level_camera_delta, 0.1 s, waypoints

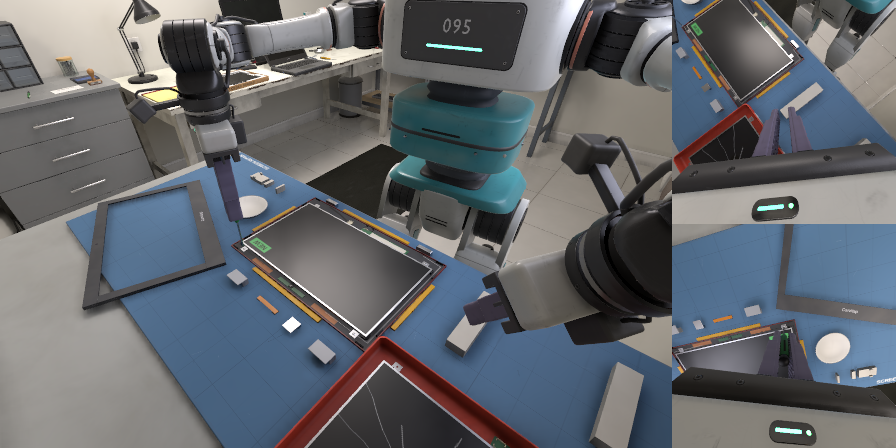R -189 338 485, 0 100 0, -42 0 91, 13. L 167 324 250, -14 87 48, 96 0 28, 16. Base. Camera 443, -1 61 79, 100 2 0

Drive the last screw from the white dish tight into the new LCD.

R500500499500444500487 L500500500501500500500 B500500500
